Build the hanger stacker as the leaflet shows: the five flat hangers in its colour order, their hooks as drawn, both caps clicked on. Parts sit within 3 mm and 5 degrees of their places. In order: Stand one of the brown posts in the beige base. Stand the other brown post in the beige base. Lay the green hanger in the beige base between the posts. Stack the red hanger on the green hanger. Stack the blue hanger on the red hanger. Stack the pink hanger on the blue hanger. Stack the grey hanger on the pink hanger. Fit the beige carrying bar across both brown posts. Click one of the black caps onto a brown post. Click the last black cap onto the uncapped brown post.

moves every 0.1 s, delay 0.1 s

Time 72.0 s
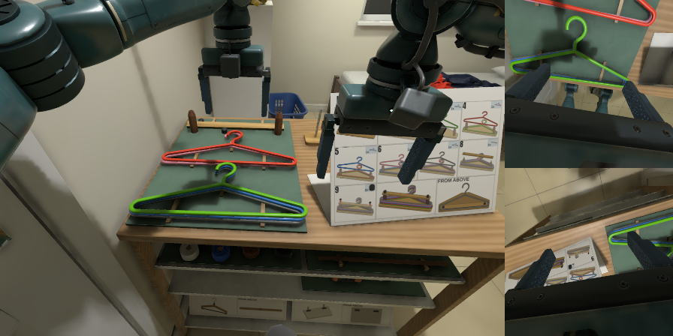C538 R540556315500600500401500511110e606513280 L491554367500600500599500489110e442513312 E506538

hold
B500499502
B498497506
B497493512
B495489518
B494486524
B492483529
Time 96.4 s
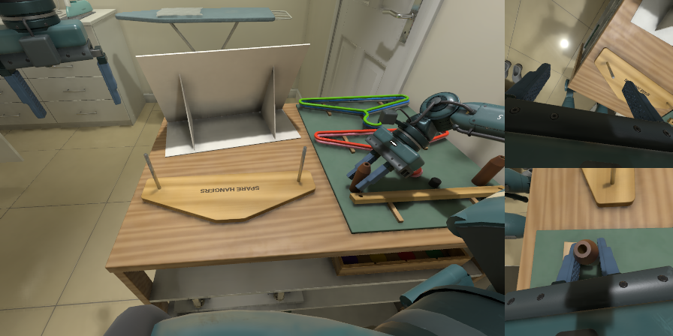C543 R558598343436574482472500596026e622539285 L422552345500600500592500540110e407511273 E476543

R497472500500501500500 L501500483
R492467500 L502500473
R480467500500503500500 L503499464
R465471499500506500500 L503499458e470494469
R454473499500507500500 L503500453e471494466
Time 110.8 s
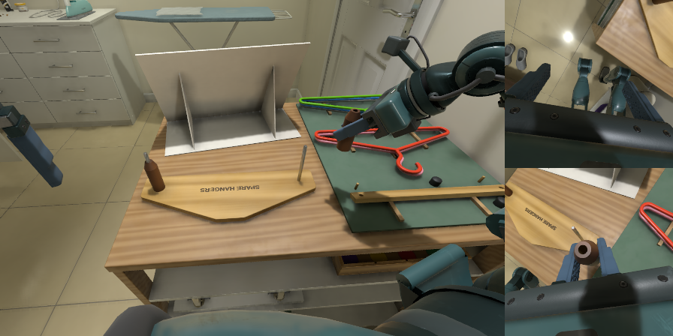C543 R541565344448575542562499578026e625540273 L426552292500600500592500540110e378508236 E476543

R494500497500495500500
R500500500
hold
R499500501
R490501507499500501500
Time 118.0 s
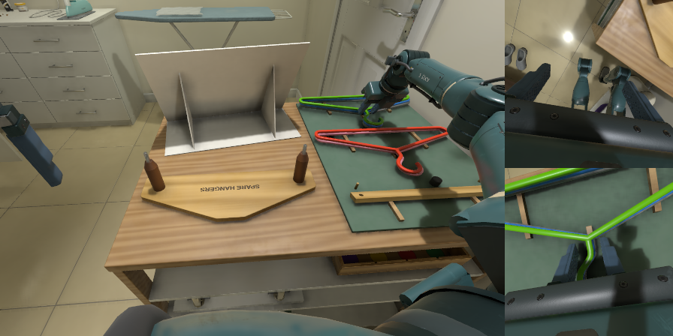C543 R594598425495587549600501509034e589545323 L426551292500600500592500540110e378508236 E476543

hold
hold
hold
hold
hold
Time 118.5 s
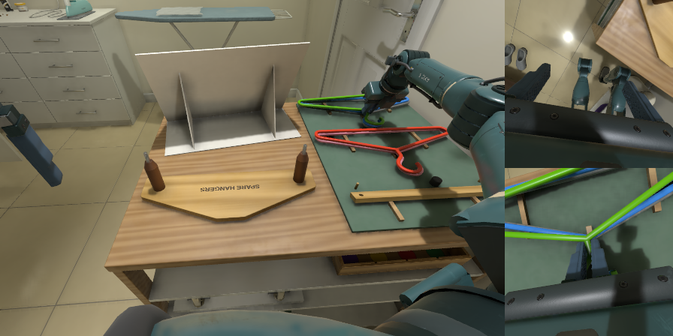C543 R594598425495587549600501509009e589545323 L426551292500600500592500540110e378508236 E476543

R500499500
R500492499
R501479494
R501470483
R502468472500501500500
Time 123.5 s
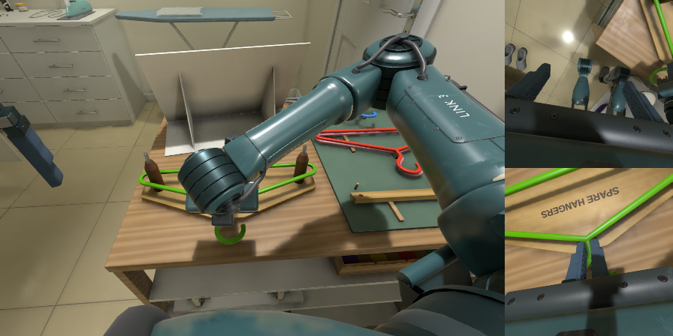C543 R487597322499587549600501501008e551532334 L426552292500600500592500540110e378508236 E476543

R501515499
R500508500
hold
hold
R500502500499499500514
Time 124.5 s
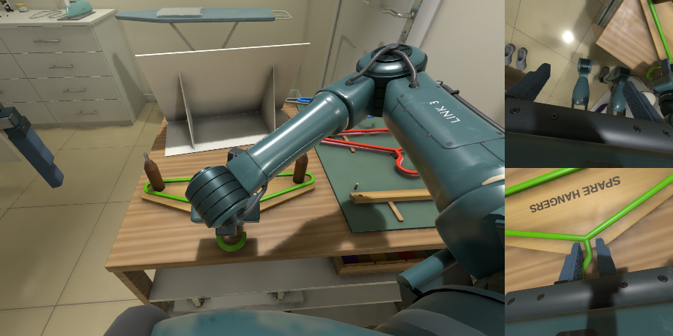C543 R488602322499587549600501502022e550535334 L426552292500600500592500540110e378509236 E476543

R496477503
R502464505499500500500
R511459507498500500512
R526467509498500500500
R540479512497500500500
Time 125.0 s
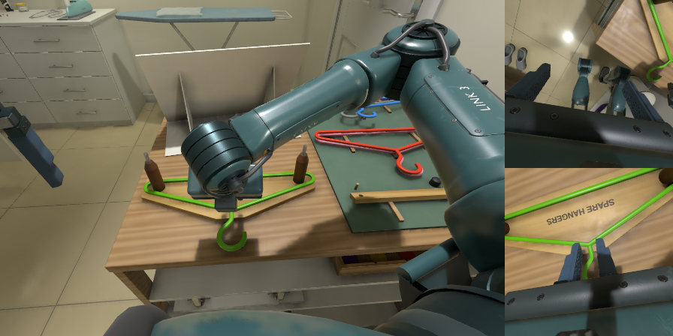C543 R490587324498588548600501502027e555528333 L426552292500600500592500540110e378509236 E476543

R548487514496500499500
R550491514496499499500e564500477
R551493514496499500500
R553493515497500500500
R555494516497500499500
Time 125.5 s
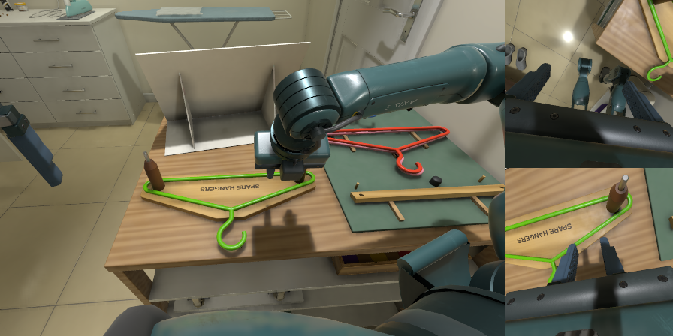C543 R516580332498591542600501503034e588527323 L426551292500600500592500540110e378508236 E476543

R556495515497500499500
R555497517498500500500
R553498518498499500500
R552500519
R551501520499500499500
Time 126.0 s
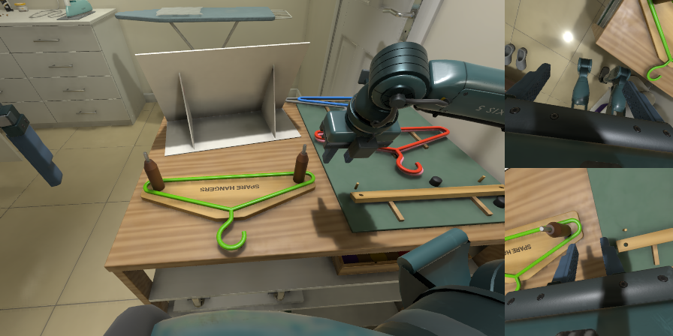C543 R545578341498593538600501504034e615536298 L426551292500600500592500540110e378508236 E476543

R548502521499499499500
R546503522500498499500
R544504523e506508480
R543505525e504508486
R542505526500500499500e503505491
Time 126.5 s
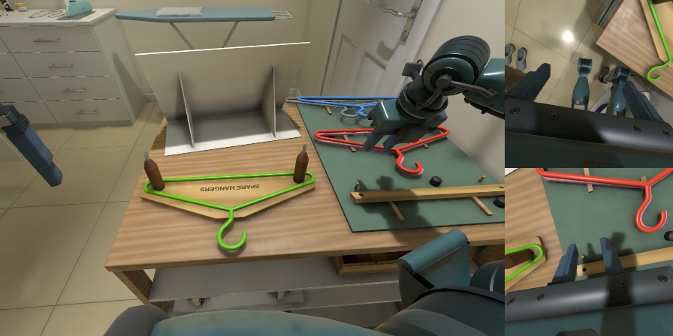C543 R571579353498593537600500506034e623542281 L426551292500600500592500540110e378508236 E476543

R542505527e500502498
R542505528
R542505528
R537504525
R529503520
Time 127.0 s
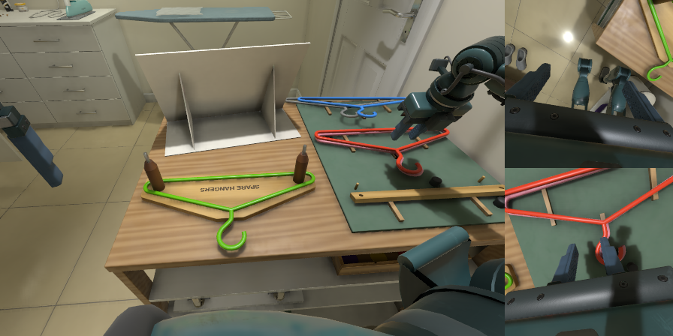C543 R593582368499593537600499506034e624543279 L426552292500600500592500540110e378508236 E476543

R516501512
hold
hold
hold
R500513500
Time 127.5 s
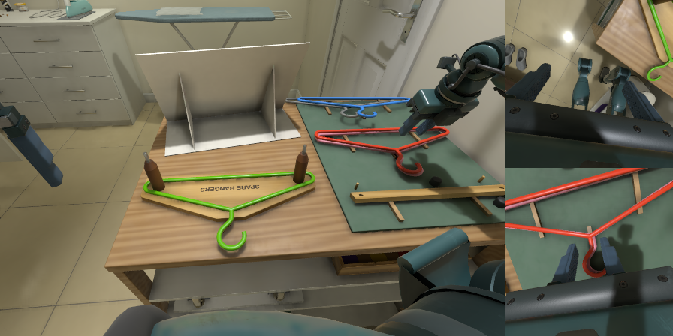C543 R599583373499593537600499506034e623542281 L426552292500600500592500540110e378508236 E476543

R500526500501500501500
R500532499
R500530499
R500526499
R500519500
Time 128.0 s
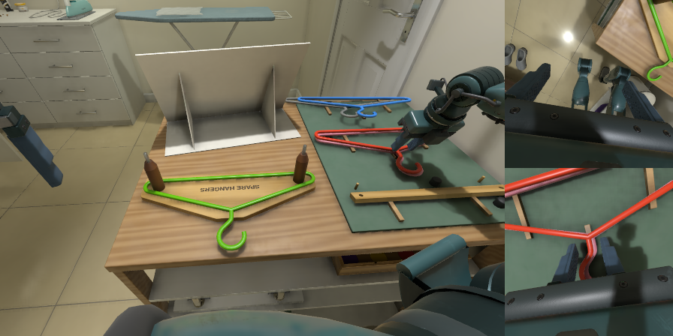C543 R599596373498593538600500506034e623543280 L426552292500600500592500540110e378508236 E476543

R500510500
hold
hold
hold
R500500500500500500466
hold
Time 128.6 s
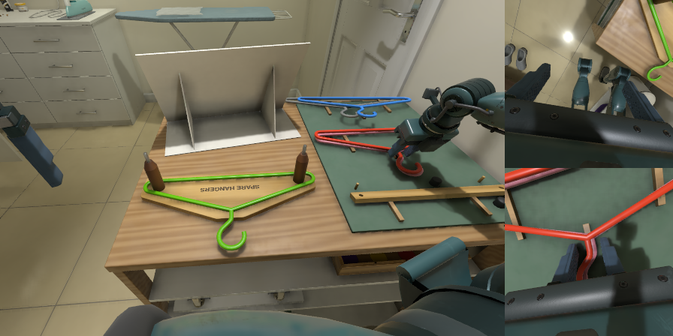C543 R599600373498593538600500506034e623542280 L426552292500600500592500540110e378508236 E476543

hold
hold
hold
hold
R500495500
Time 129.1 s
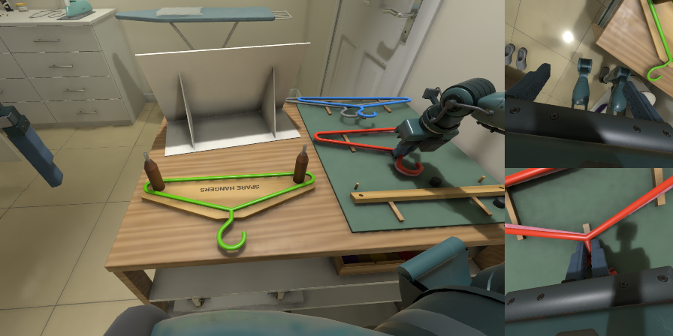C543 R599600373498593538600500506009e623542280 L426552292500600500592500540110e378508236 E476543

R499485500e500504498
R499470500
R499456500
R493451498499500500500
R483453494
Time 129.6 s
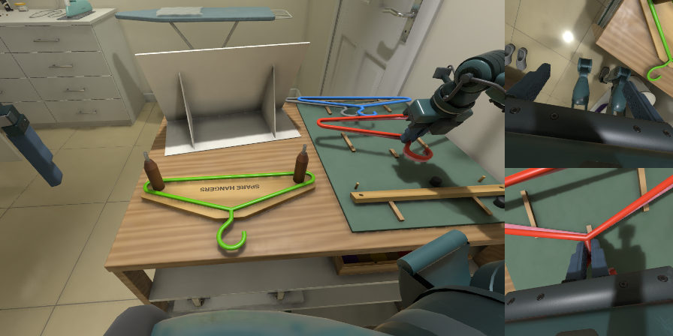C543 R599585372498593538600500506009e623543280 L426551292500600500592500540110e378508236 E476543

R470463488
R459475482
R452487479
R450495478
R450498478500501500500
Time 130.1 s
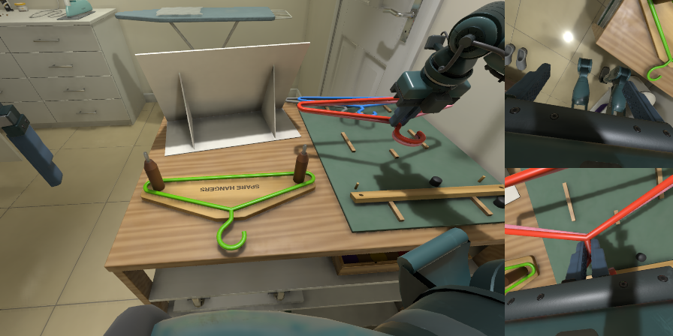C543 R579571363499593537600499505009e622541283 L426551292500600500592500540110e378508236 E476543

R450499478
R450500478
R450500478
R449500478500501501500
R449500478500502501500e479484531
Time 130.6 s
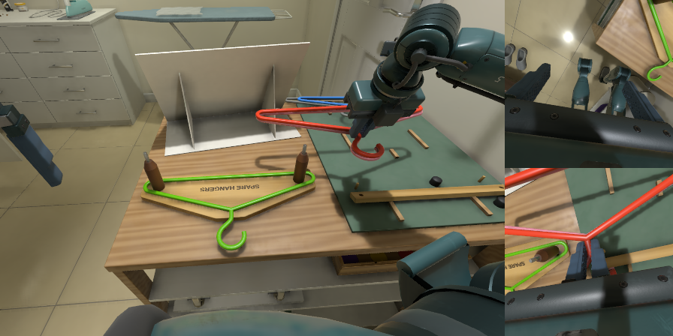C543 R552571351499593537600499504009e618538293 L426551292500600500592500540110e378508236 E476543

R450500478e474479533
R451498478500501500500e469480535
R450499478e462483537
R449500478e459481535
R450500478
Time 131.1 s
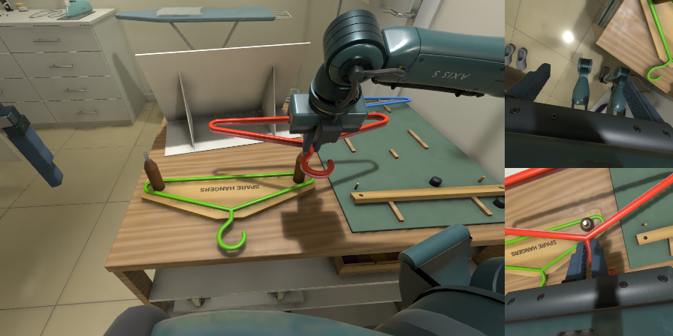C543 R525571339500593537600499502009e602528312 L426552292500600500592500540110e378508236 E476543

R450499478
R450499478
R450500478
R451500479
R454500480e446489510
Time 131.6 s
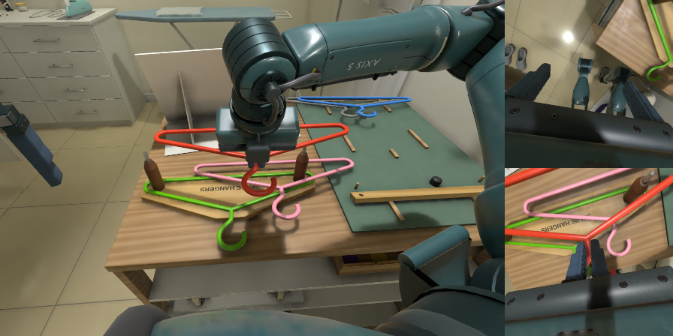C543 R498571327500593537600499502009e574519328 L426551292500600500592500540110e378508236 E476543

R466500485e459490504
R485500493
hold
R501500500
R500500500501500500500
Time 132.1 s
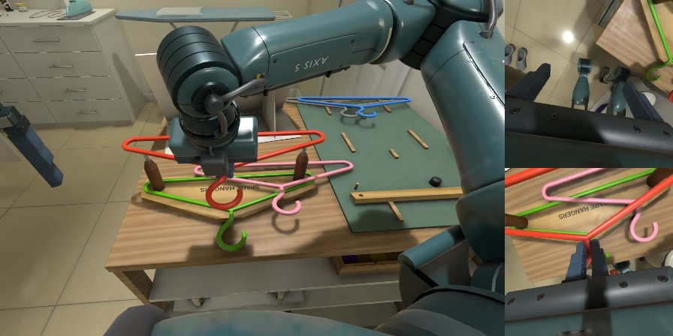C543 R487571322499593536600500502009e557516330 L426552292500600500592500540110e378508236 E476543

hold
hold
R501508500500499500500
R501517500
R501528500500499500500
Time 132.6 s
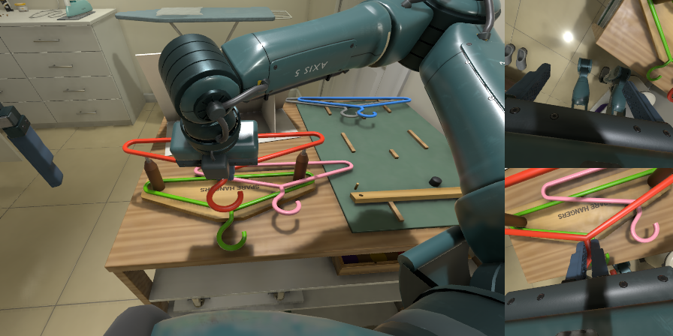C543 R487573322499593537600500503009e557517331 L426552292500600500592500540110e378508236 E476543

R501535499
R501539499
R500539500
R501533500
R500526500
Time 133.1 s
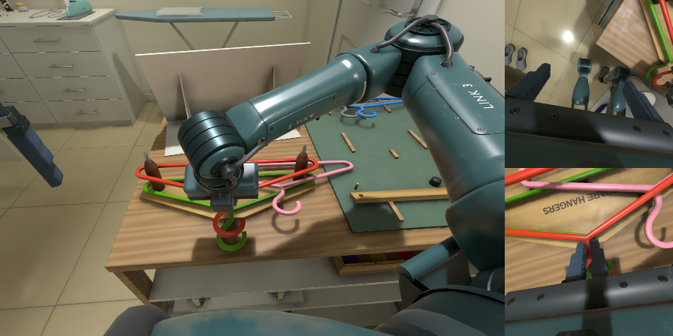C543 R487592322499593537600500503009e555527333 L426552292500600500592500540110e378508236 E476543

R500519499e496507501
R500514499
R500507500
hold
hold
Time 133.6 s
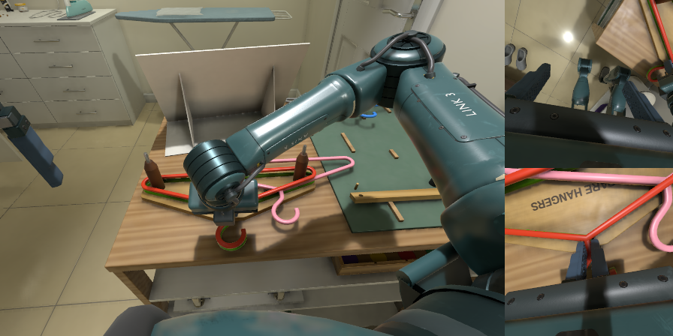C543 R487600322499592538600500503009e553531334 L426552292500600500592500540110e378508236 E476543

R500494500
R500483500
R500470500
R500461499
R499454500
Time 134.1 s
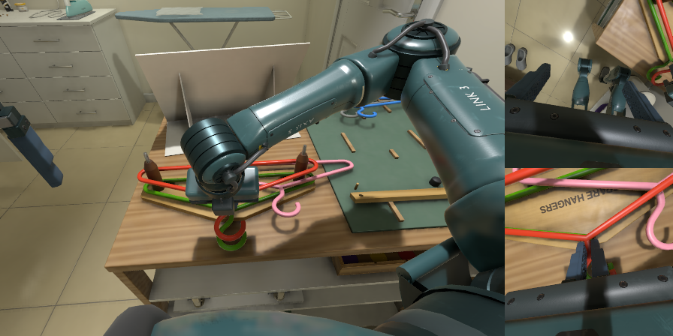C543 R487591322499593537600500503009e555528333 L426552292500600500592500540110e378508236 E476543

R499451500
R500454500e505475493
R500463500e504480494
R500478500e502488496
hold
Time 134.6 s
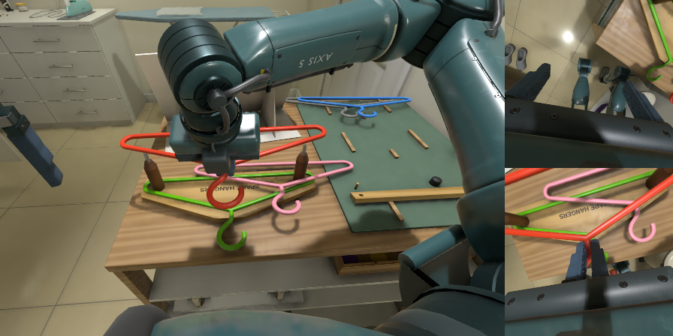C543 R487568321499593537600500504009e558516330 L426552292500600500592500540110e378508236 E476543

hold
hold
hold
R513500505500498500500
R528500511500496500500
R541500516499494500500
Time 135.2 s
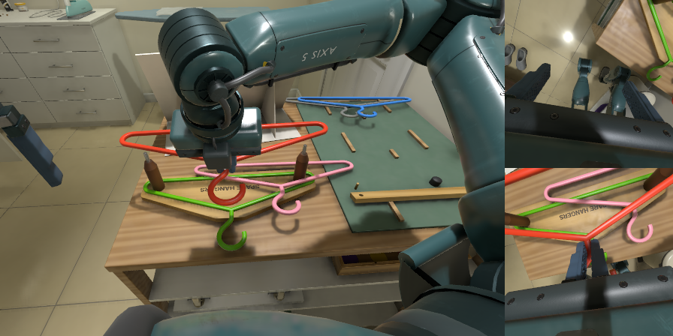C543 R489568322499593537600499505009e561515330 L426552292500600500592500540110e378508236 E476543

R547500518500493500500
R550500519500493500500
R551501519500493500500
R551501519500493500500
R551500519500493499500
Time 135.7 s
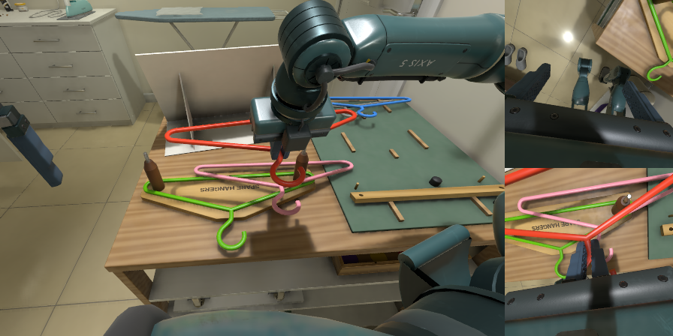C543 R514568332493593536599500517009e592524320 L426551292500600500592500540110e378508236 E476543

R550500518500493499500
R550501518500493500500
R551502518500492500500
R551502517500492500500
R551502517500492499500
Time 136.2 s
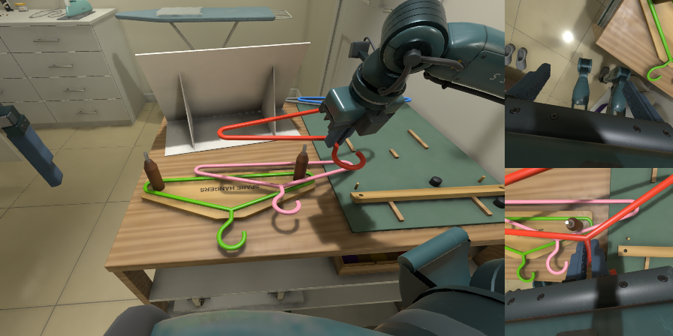C543 R541568342489593535595500531009e616536297 L426551292500600500592500540110e378508236 E476543

R551502516500492499500e515514465
R551502516500492500500e511516469
R551502516501492500500
R551503516500492499500
R551504515500492499500
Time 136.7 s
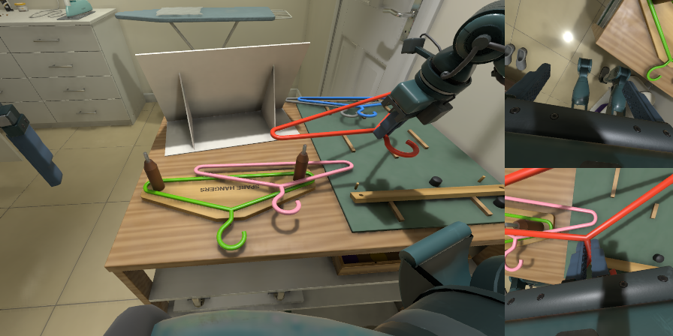C543 R569569351484593533590500544009e624544279 L426551292500600500592500540110e378508236 E476543

R551503515500491499500
R552503515500491499500
R551503515500492499500e500502499
R551504515500492499500e499502503
R550509514500492499500e498500508
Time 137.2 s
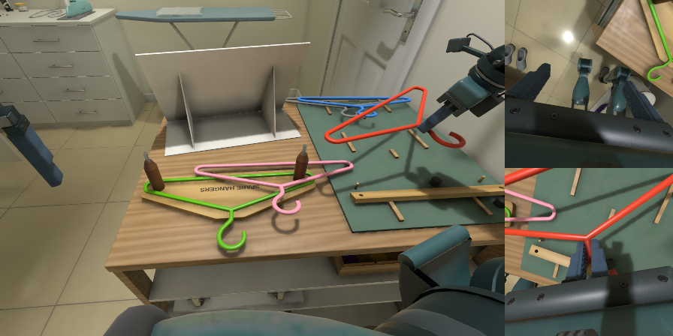C543 R597571359480594529582500558009e625545274 L426552292500600500592500540110e378508236 E476543

R547516514500493499500
R540528513501494499500
R531539510501496499500
R521546507
R514546505500500499500
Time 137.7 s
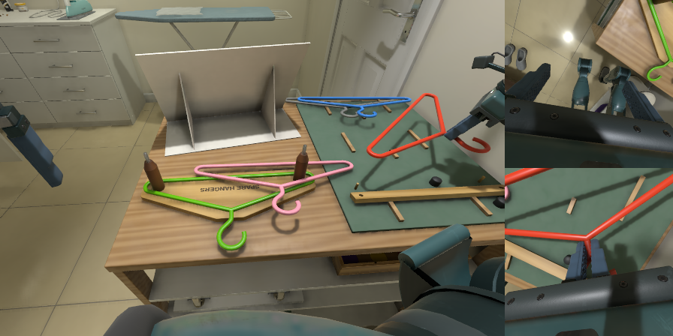C543 R620583366477594526574499567009e624544278 L426552292500600500592500540110e378508236 E476543

R508537503
R503527501
R500520500
R500515500
R500509500
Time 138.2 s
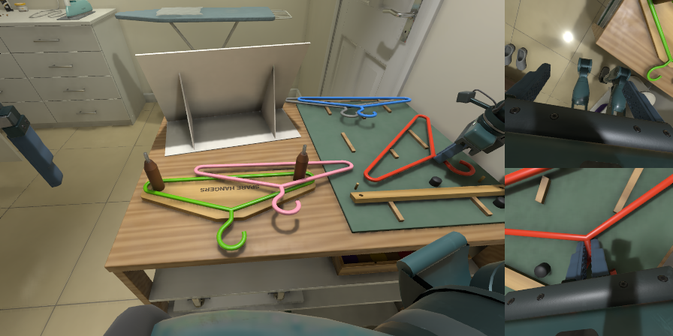C543 R624601368478594526574499567009e624543279 L426552292500600500592500540110e378508236 E476543

hold
hold
hold
R500503498498500499513
hold
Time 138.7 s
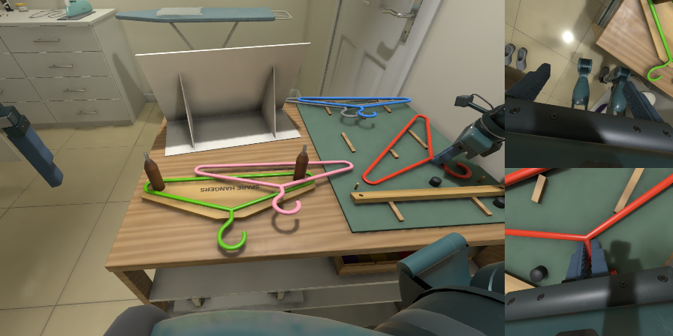C543 R624603368477593528574498567009e624543279 L426552292500600500592500540110e378508236 E476543

R500501500
hold
R500493500
R499480500
R497465500e500504498
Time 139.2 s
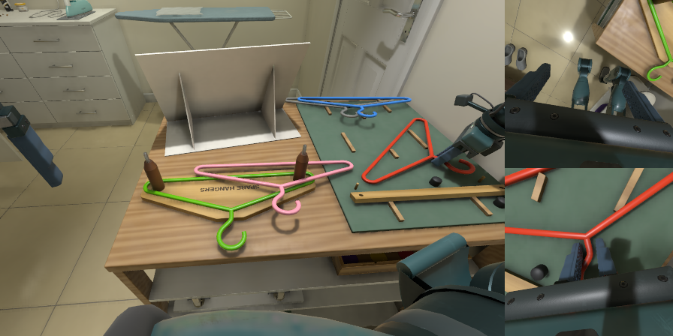C543 R624601368478594526574499567022e624543279 L426552292500600500592500540110e378508236 E476543

R494454500
R484453496499502501512
R469462490498505500500
R457474486497508500500
R451485484497509500500
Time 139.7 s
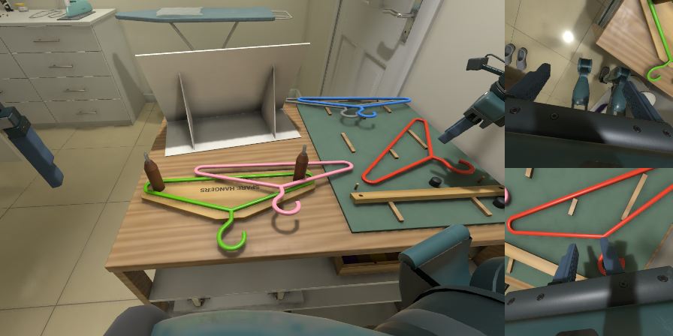C543 R614580365480594526577499563034e624544277 L426552292500600500592500540110e378509236 E476543

R448490484497509500500e501504495
R447491483497509500500
R447491483497509500500
R446491482497509500500
R446492482497509500500
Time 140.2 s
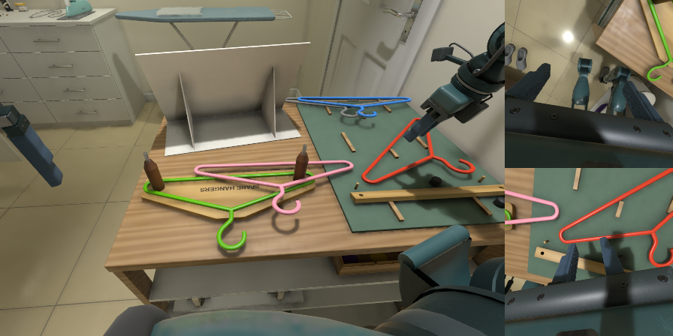C543 R586574356485596525587501549034e625544276 L426551292500600500592500540110e378508236 E476543

R446493483497509500500
R446493483496509500500
R446493483497510500500
R446495483497510500500
R446496484497509500500
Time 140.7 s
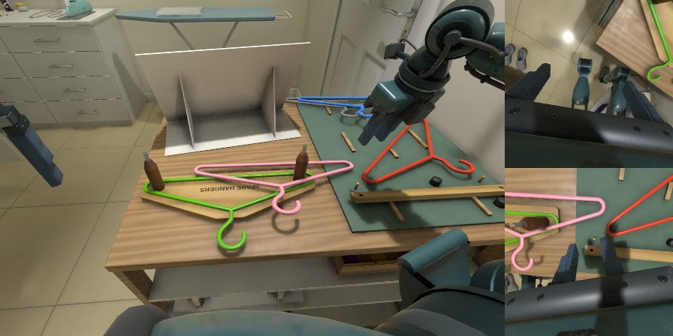C543 R557570346490597522594502533034e621539287 L426551292500600500592500540110e378508236 E476543

R446498484497509499500e474482540
R446500484497510499500
R447503486497510500500
R447510488497510500500
R454514491498509500500
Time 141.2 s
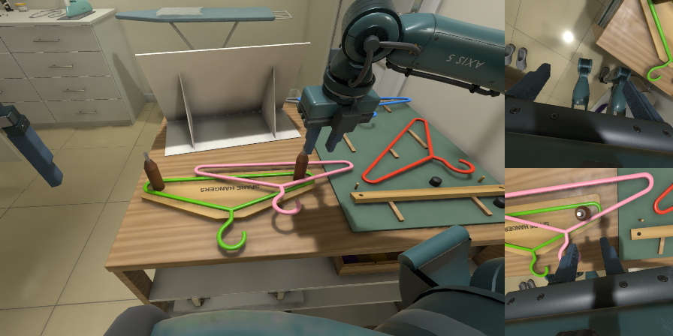C543 R528571337495598518599502516034e606530309 L426551292500600500592500540110e378508236 E476543

R465516495498507500500e470493523
R479512498
R491505500500502501500
hold
hold
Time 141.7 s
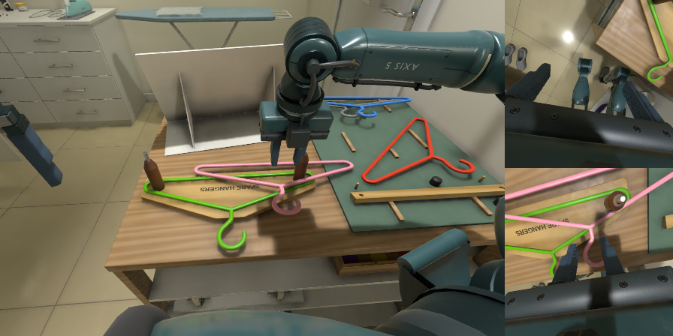C543 R515576335497599516600502507034e592527320 L426551292500600500592500540110e378508236 E476543

hold
R500511500499499499500
R500523500497499499500
R501532500496500498500
R501535500496500498500
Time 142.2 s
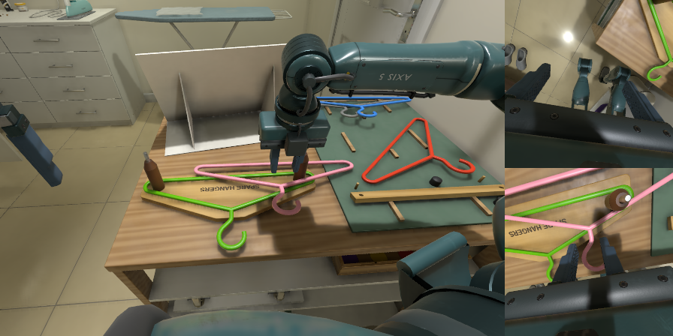C543 R515583335497599513600502507034e592529321 L426551292500600500592500540110e378508236 E476543

R500531500
R500525500
R500519499
R500515500
R500509500
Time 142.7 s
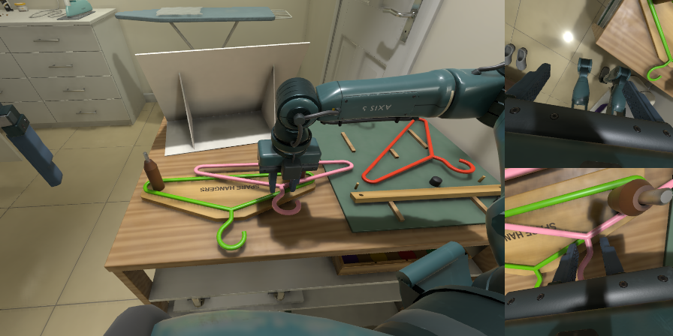C543 R515597335499599511600500508034e591535322 L426551292500600500592500540110e378508236 E476543

hold
hold
R500499500500500499500
hold
R500500500
